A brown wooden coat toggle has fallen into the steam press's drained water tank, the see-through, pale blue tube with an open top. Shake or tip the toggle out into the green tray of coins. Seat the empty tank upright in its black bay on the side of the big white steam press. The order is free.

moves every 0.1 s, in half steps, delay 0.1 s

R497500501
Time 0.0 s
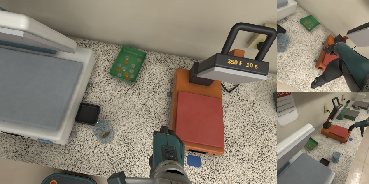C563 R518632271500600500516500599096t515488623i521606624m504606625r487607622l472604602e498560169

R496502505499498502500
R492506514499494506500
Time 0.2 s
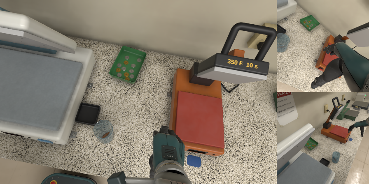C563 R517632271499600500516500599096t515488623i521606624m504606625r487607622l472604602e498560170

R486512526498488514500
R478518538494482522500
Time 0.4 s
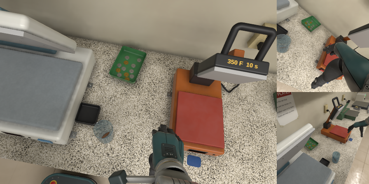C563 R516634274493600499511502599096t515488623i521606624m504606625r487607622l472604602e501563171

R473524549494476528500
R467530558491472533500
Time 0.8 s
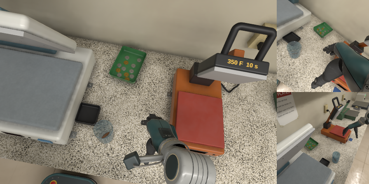C563 R510639284474596491493508599096t515488623i521606624m504606625r487607622l472604602e516576184

R462536555491472538500
R462538553491474540500
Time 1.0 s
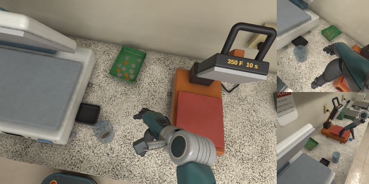C563 R505643289462591484481509598096t515488623i521606624m504606625r487607622l472604602e522584193

R464540550488476541500
R463542547488478541500
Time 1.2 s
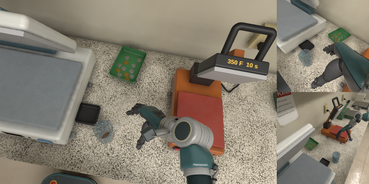C563 R501646294451584477471510595096t515488623i521606624m504606625r487607622l472604602e526592202

R462544544488480541500
R462546540487482543500
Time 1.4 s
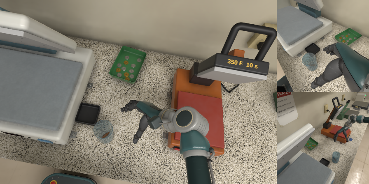C563 R498651299442575469463509592096t515488623i521606624m504606625r487607622l472604602e528600211

R464548534487484543500
R467546529490488542500
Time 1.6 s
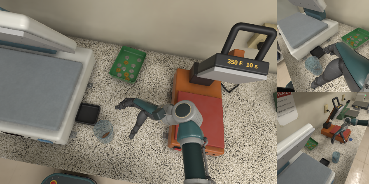C563 R494655302433564462456507590096t515488623i521606624m504606625r487607622l472604602e528608220

R470540522492490536500
R475534515493492530500
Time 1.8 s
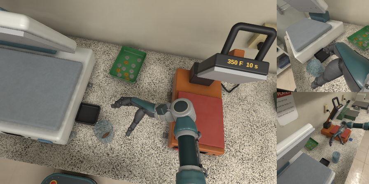C563 R490659305426553458452504588096t515488623i521606624m504606625r487607622l472604602e527614226

R482524510496494523500
R487518505498498514500
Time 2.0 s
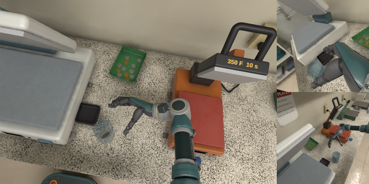C563 R488662306423544455450500586096t515488623i521606624m504606625r487607622l472604602e526619230

R490508502498500508500
R494502499
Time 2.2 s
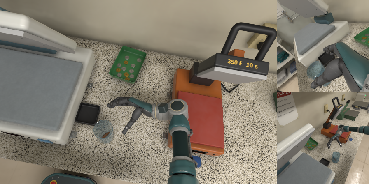C563 R488663306421542455450500586096t515488623i521606624m504606625r487607622l472604602e526620231

hold
hold
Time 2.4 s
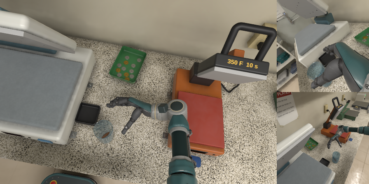C563 R488663306422542455450500586096t515488623i521606624m504606625r487607622l472604602e526620231

hold
hold
R497498497
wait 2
R496498498
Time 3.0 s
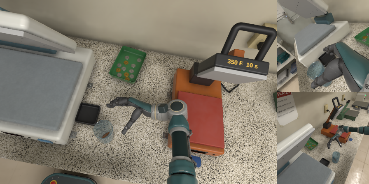C563 R487663306422542455450500586096t515488623i521606624m504606625r487607622l472604602e526620231

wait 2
R495504496
R490512493
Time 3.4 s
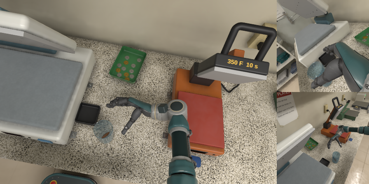C563 R487663306422542455450500586096t515488623i521606624m504606625r487607622l472604602e526620231

R480528486
R472542480501498498500
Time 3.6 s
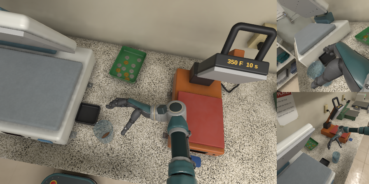C563 R486666305422542455450500587096t515488623i521606624m504606625r487607622l472604602e526621230

R464552473
R458552472
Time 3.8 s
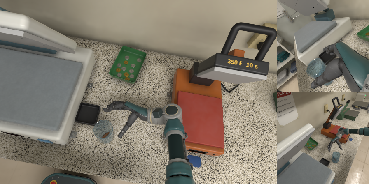C563 R483671303422543454449500586096t515488623i521606624m504606625r487607622l472604602e525622229

R458544472t500501500i500499500r500497500l500498501
R464532477t500510503i500495502m500497501r500494500l500496502
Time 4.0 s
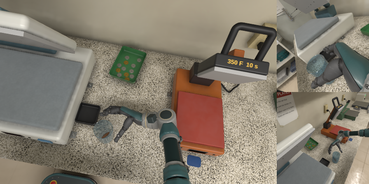C563 R478676300422543454449500586096t515488623i521605624m504606625r487606622l472604603e525623228

R474520484t500502501i500498501m500497500r500498500l500499501
R481512489t500504501i500495501m500496500r500496500l500499501
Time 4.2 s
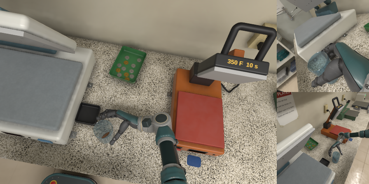C563 R476678298422543454449500586095t515493625i521603625m504604626r488602622l472601604e525624227

R488506492t500501500i500496500m500496500
Ri500498500m500496500l500498501
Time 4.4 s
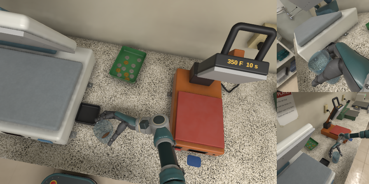C563 R474679297422543454449500586091t515494625i521597627m504602626r488600622l472601604e525624227

Rt500505501i500503499m500499500l500498501
Rt500520503i500497501m500496500
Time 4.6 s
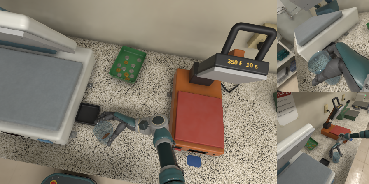C563 R474679297422543454449500586088t515495625i521595627m504600626r488599622l472599605e525624226

Rt501533502i500490501m500493500r500498500l500499500
Rt501525501
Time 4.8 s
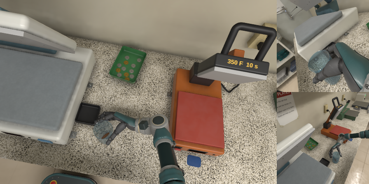C563 R474679297422543454449500586074t515508627i521596627m504596626r488599622l472597606e525624226

Rt501514499i499486501m500496500r500497500l500499500
R498492499i499484501m500496500r500497500
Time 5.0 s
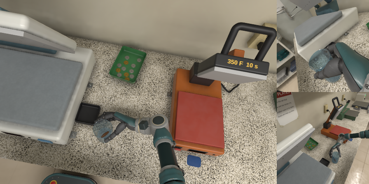C563 R474679297422543454449500586068t514511627i521594627m504594626r488597622l473594607e525624226

R500482500m500496500r500497500l499501500
R500466500500502500500t502512499i500488500m500496500r500497500l499501500
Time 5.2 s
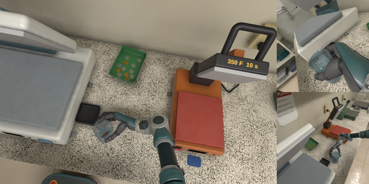C563 R475677298422543454449500586067t514509626i520590627m504592626r488595622l473594608e525623226

R498452499i500490500r500497500l499500500
R497450497t502513499r500497500
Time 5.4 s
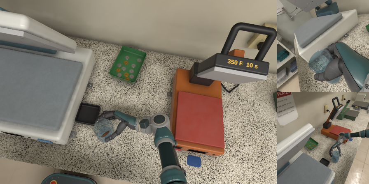C563 R475673298422543455450500587066t514509626i521589627m504591626r488593622l472594608e526621225

R497460497t502514499i500490500m500496500r500497500l500498501
R498476499r500497500
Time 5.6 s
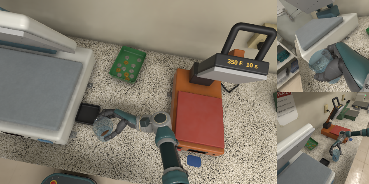C563 R475669297422543455450500587066t515510626i521589627m504591626r488591622l472593608e527618224

Rt501514498i500489499m500495499r500497500l500498501
Rt501515498
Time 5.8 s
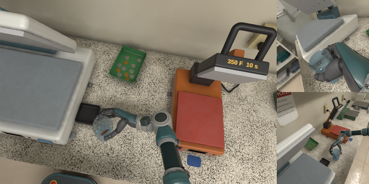C563 R475668298422543455450500587065t515509626i521589626m504591625r488590622l472592608e527618224

Rt501517498i500488500m500494500r500497500l500497501
Rt501519498i500487500m500492500r500497500l501495501
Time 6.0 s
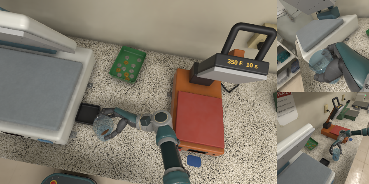C563 R475668298422543455450500587065t515509625i521588626m504590625r488590621l472589609e527618224

R496496498502500496500
R496492500506502487500
R496482514513504475500
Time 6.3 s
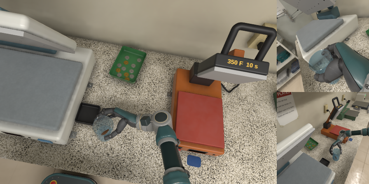C563 R475668298422544455450500587064t515509625i521587626m504589625r488589621l473586610e527617223

R499474530519506463500
R509470561524508452500
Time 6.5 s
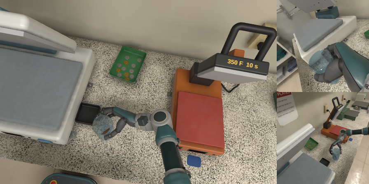C563 R475666300427554459451500587064t515509625i521587626m504589625r488589621l473586610e528614222

R521472593529508447500e500492533
R533480616528508449500
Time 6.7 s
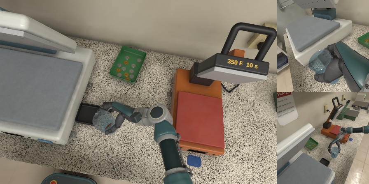C563 R477664307437570466454501589064t515509625i521587626m504589625r488589621l473586610e528613225

R541492622523508454500
R544502621520510456500
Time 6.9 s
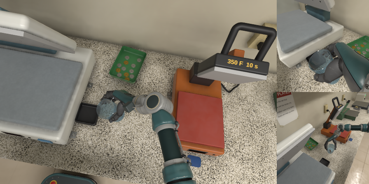C563 R482663323452585477457501590064t515509625i521587626m504589625r488589621l473586610e527615232

R545506617519510458500
R546508616516508459500
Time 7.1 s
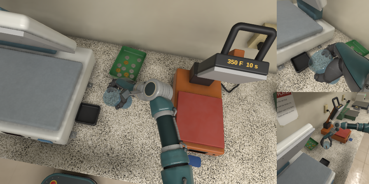C563 R486664333461590482459501591064t515509625i521587626m504589625r488589621l473586610e525618241

R547512614516508461500e472508586
R548516616516508461500e466502588
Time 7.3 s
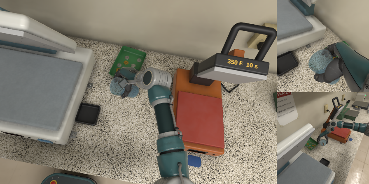C563 R492665345474596488462501592064t515509625i521587626m504589625r488589621l473586610e522619250

R549518615516508459500
R549522615516510455500
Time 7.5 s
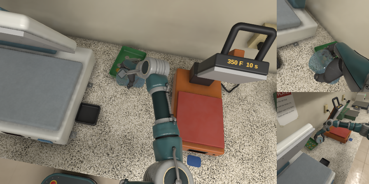C563 R499667361490599495465501594064t515509625i521587626m504589625r488589621l473586610e518619259

R547526614515510452500
R541534611517512448500
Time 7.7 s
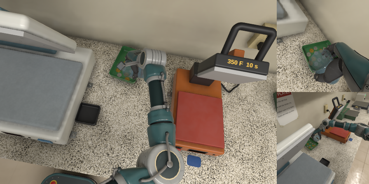C563 R505669373506600500469501595064t515509625i521587626m504589625r488589622l473586610e513619268

R536542604518514442500
R522542581517514439500
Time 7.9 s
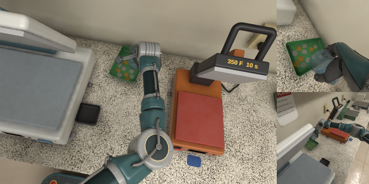C563 R509672382519598504472501596064t515509625i521587626m504589625r488589622l473586610e506619276

R508534550515512443500t500520497i500487499
R495524520511510452500
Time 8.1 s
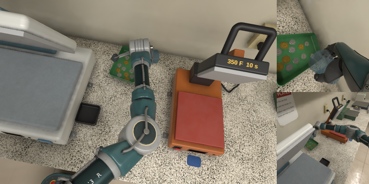C563 R511675390539592508477501597064t515509625i521587626m504589625r488589622l473586610e501620281

R490516502508510464500e483508514
R486512496505508469500e485504513
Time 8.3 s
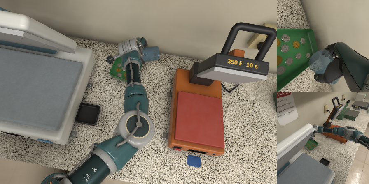C563 R511677392553584510481501598064t515509624i521587626m504589626r488589622l473586610e500621282

R487508494504506473500e487508509
R486508496505506476500
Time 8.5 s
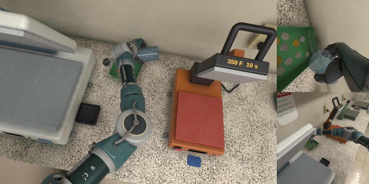C563 R511678392561578510483501599064t515509624i521587626m504589626r488589622l473586610e499621283

R489506495505506476500
R488506497503506475500
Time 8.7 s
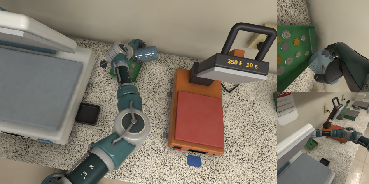C563 R510678392568573510485500599064t515509624i521587626m504589626r488589622l473586610e498623284

R488502497503506475500
R488500497503506479500
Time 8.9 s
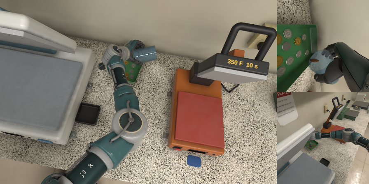C563 R509679392574567509487501599064t515509624i521587626m504589626r488589622l473586610e496624285

R491500496503504484500
R495498498501504489500
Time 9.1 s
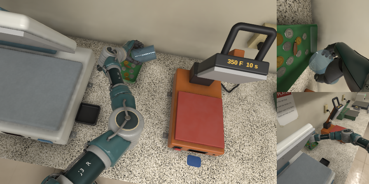C563 R508679391579561508490500599064t515509624i521587626m504589626r488589622l473586610e494625286

hold
R496498498
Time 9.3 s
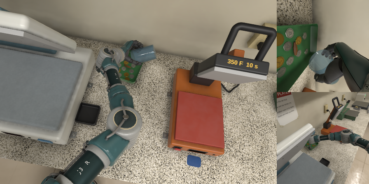C563 R508679391580559507491500600064t515509624i521587626m504589626r488589622l473586610e493625286

hold
hold
hold
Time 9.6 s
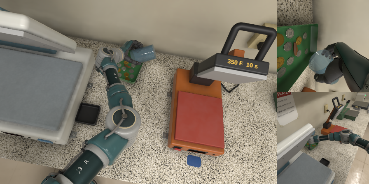C563 R508679391580559507491501600064t515509624i521587626m504589626r488589622l473586610e493625286

R497496497498498508500
R496496494498498519500
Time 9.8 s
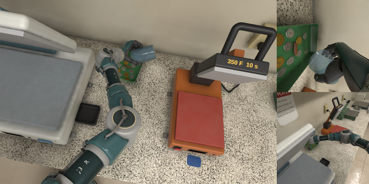C563 R508679391579560507490501600064t515509624i521587626m504589626r488589622l473586610e494625286

R492490488498500534500
R487486481496498547500
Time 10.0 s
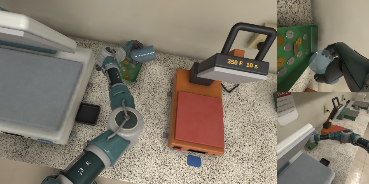C563 R507679390569572506490501600064t515509624i521587626m504589626r488589622l473586610e496624284

R481476469494498557500
R476470456493498563500e550478459
